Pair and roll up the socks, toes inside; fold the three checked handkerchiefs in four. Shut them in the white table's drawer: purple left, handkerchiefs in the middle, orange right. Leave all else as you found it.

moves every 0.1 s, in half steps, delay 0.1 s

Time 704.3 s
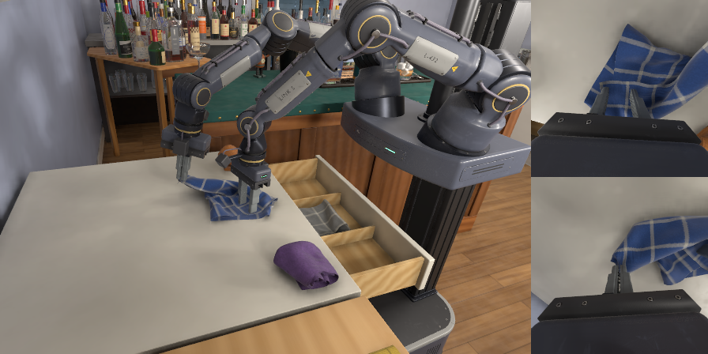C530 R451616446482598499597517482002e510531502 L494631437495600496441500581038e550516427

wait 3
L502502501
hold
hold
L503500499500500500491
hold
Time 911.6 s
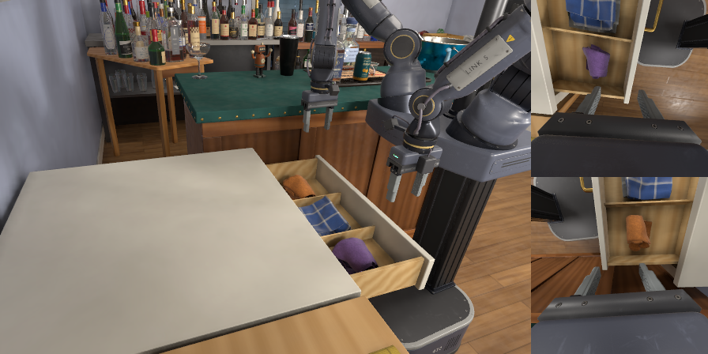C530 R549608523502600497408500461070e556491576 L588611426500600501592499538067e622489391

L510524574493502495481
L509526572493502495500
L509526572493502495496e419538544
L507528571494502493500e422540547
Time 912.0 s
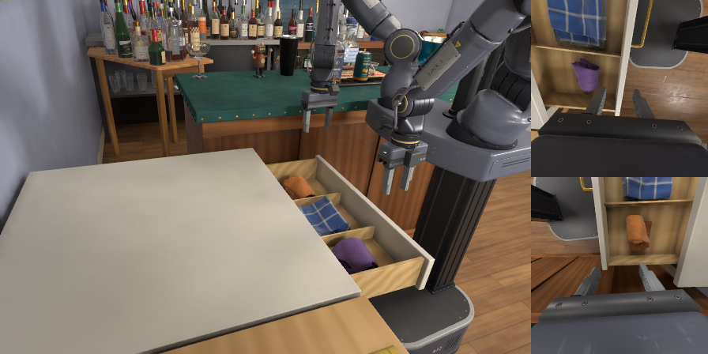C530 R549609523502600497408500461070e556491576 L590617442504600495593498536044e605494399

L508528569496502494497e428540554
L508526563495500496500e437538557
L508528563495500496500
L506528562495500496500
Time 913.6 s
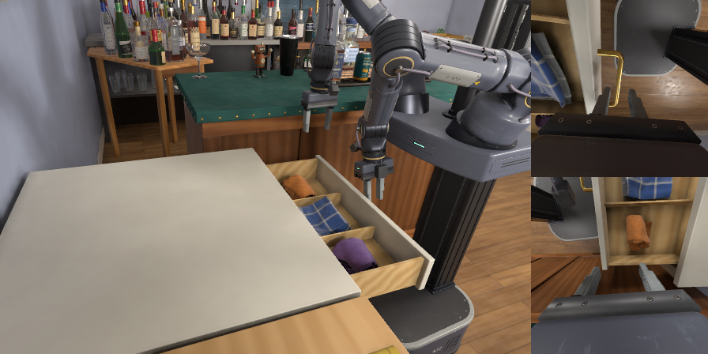C530 R549609523502600497408500461070e556491576 L592648476515597484593491536032e570529438

L503536499
L503528499
L501520498
hold
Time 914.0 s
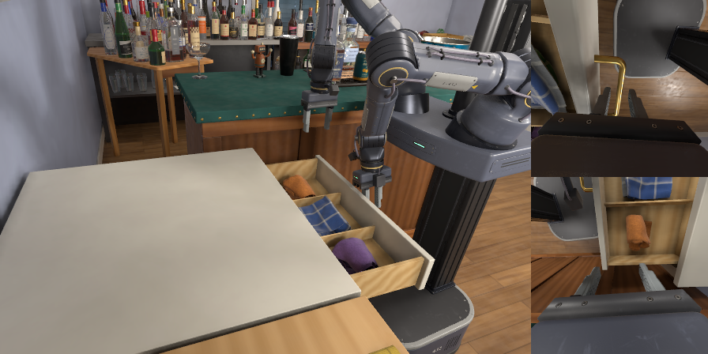C530 R549609523502600497408500461070e556491576 L592655476515597484593491536032e569536441

L502502501
hold
hold
L501498498500500500468
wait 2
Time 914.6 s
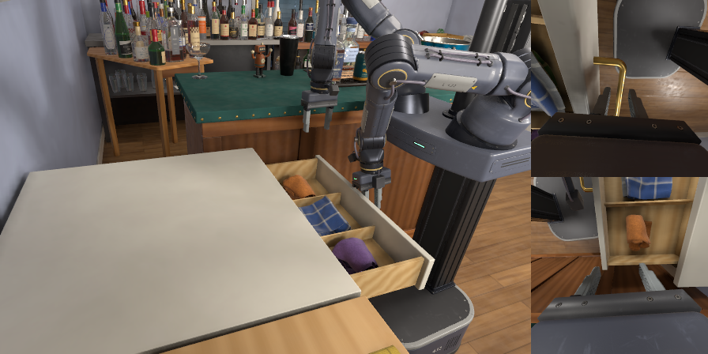C530 R549609523502600497408500461070e556491576 L592656476515597484593491536032e569536441

hold
hold
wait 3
L498500499499498502500
L493500497
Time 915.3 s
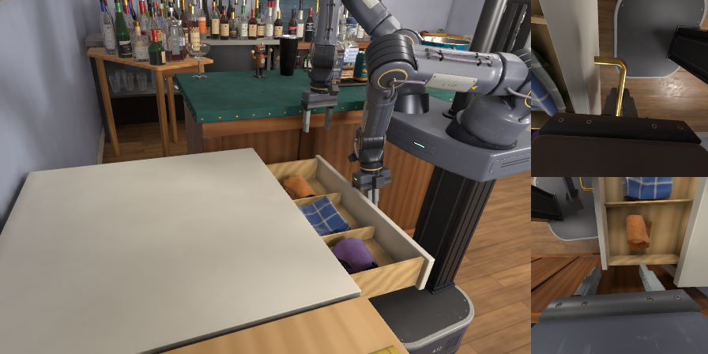C530 R549609523502600497408500461070e556491576 L592656476515597484593491535010e569536441

L485500494499500504500
L476500491
L464500486496500509500
L457500484495500513500
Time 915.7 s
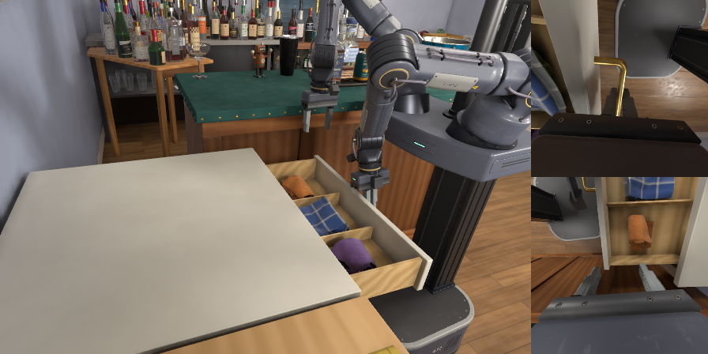C530 R549609523502600497408500461070e556491576 L590656475515597483593492535010e569536440

L455500483495502513500
L455500483495502513500e501496498
L453500482495502513500
L453500482497504514500
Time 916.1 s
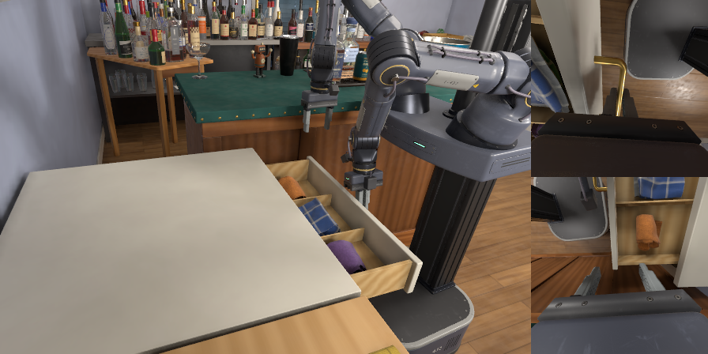C530 R549609523502600497408500461070e556491576 L582656472507598480594500535010e570534440

L450500481497504514500
L446500479496504516500
L444500479495506518500
L446500479494506517500
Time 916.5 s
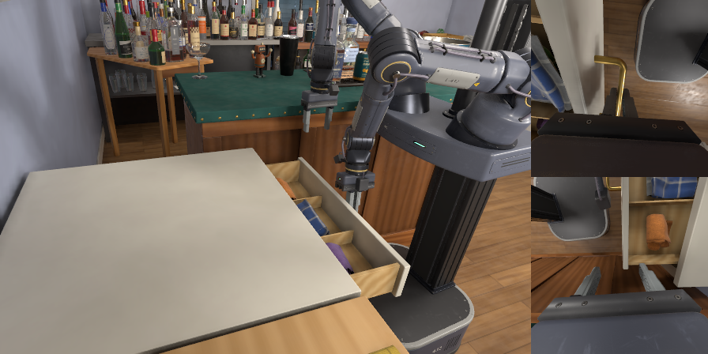C530 R549609523502600497408500461070e556491576 L574656469500598478594507534010e570533440

L446500479494508515500
L444500479496508516500
L446498479496508516500
L448498480496510516500
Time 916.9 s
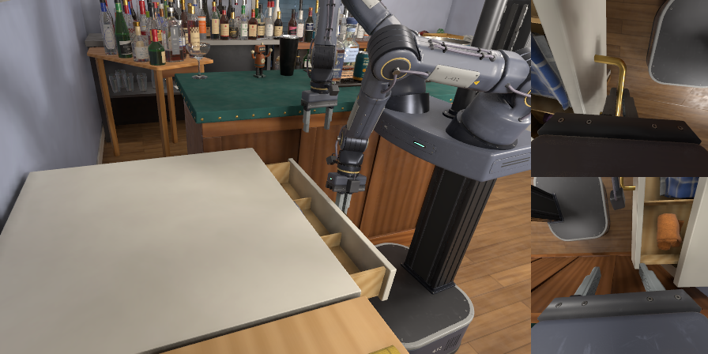C530 R549609523502600497408500461070e556491576 L563656466491596474593517533010e570532441

L448498480495510518500
L450498479494510517500e499502502
L450498479494510515500
L450498479494510515500
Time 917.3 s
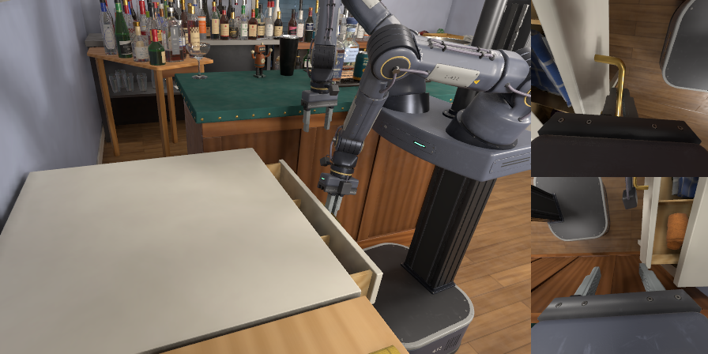C530 R549609523502600497408500461070e556491576 L554656462482594471592527530010e570532442

L450500479494510515500
L454498480494508515500
L456498481495508513500
L458498482495508513500
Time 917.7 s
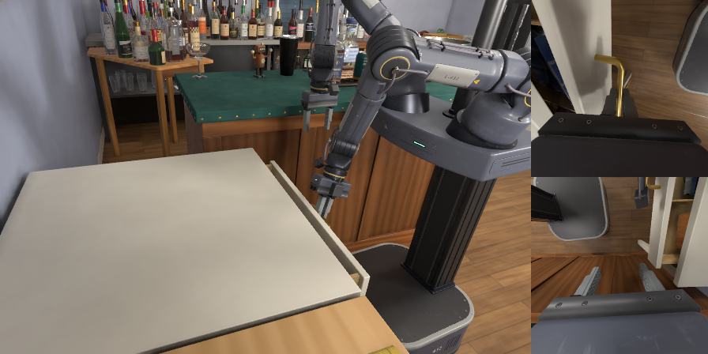C530 R549609523502600497408500461070e556491576 L547656460475592469590534528011e570532442

L460498482496508511500
L461498483496508511500
L461498483494510510500
L467498485495510509500
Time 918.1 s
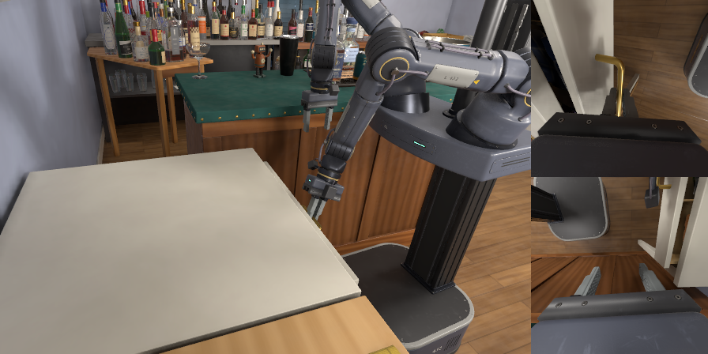C530 R549609523502600497408500461070e556491576 L539656457468589468588541526011e569533443

L469498486495508509500
L473498487496508509500
L478498490
L482498491
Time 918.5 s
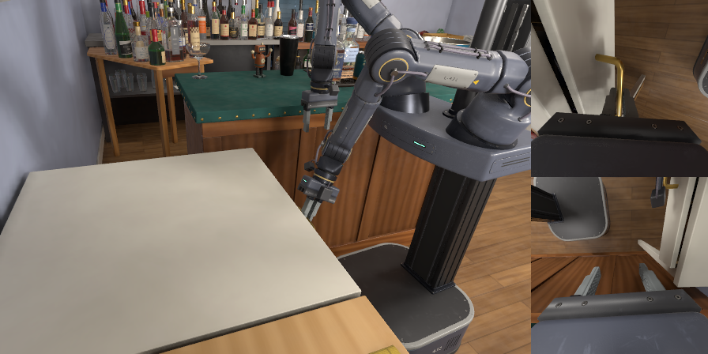C530 R549609523502600497408500461070e556491576 L535656456465588467586544524011e569534443

L486498492496506505500
hold
hold
hold
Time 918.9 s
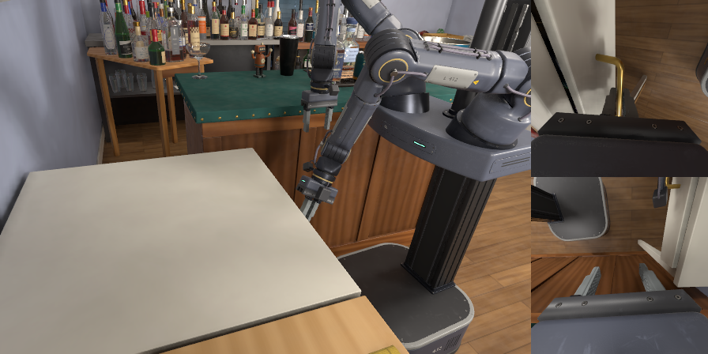C530 R549609523502600497408500461070e556491576 L535656455464587466586545524011e569534443

hold
hold
hold
hold
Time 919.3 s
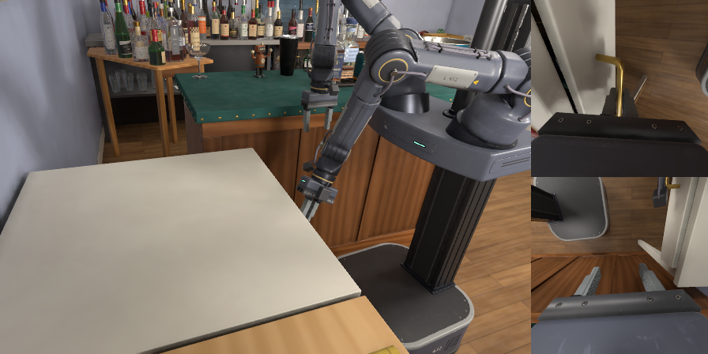C530 R549609523502600497408500461070e556491576 L535656455464587466586545524011e569534443

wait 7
L490498494
L488498493
L484498492
L486498492
L488498493
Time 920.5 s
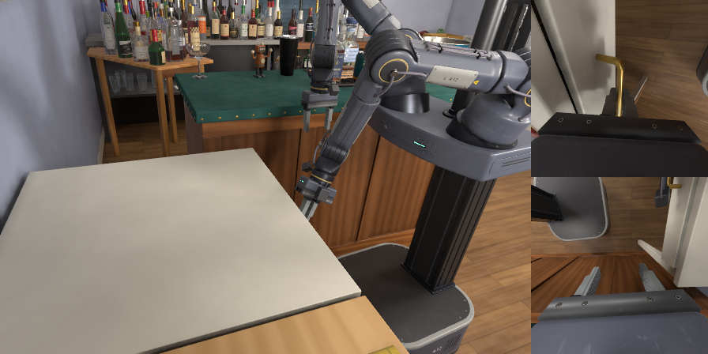C530 R549609523502600497408500461070e556491576 L533656455464587467586545524011e569534443

hold
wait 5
L490498494
hold
L488498493
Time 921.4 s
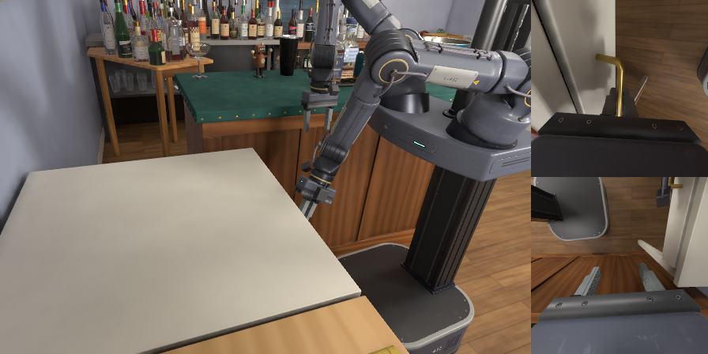C530 R549609523502600497408500461070e556491576 L533656455464587467586545524011e569534443

hold
L490498494
hold
hold
hold
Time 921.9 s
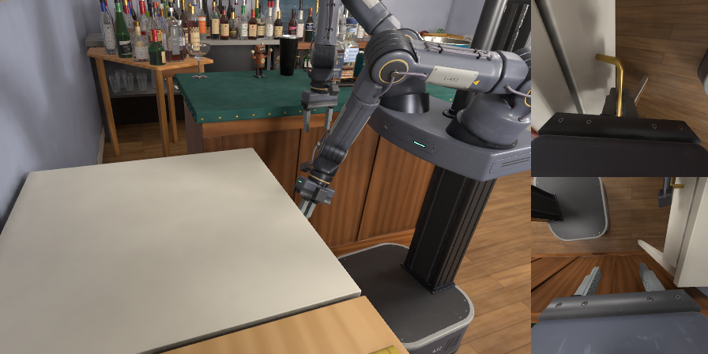C530 R549609523502600497408500461070e556491576 L532656454463587467586545524011e569534443

hold
hold
L490498494
L486498492
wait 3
